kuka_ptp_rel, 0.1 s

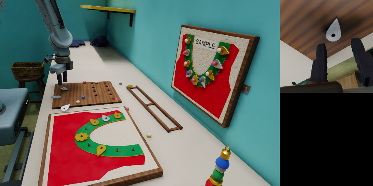R joints -34 25 0 137 -4 21 57, 347 192 55, 0 1 -100, -49 -87 -1, 34. Torso joints 481. Base. Camera 371 -696 385, 36 84 -41, 93 -36 8

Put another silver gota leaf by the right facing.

PTP_REL {A1 -0.09, A2 0.08, A3 -0.01, A4 0.00, A5 0.04, A6 -0.09, A7 0.08}
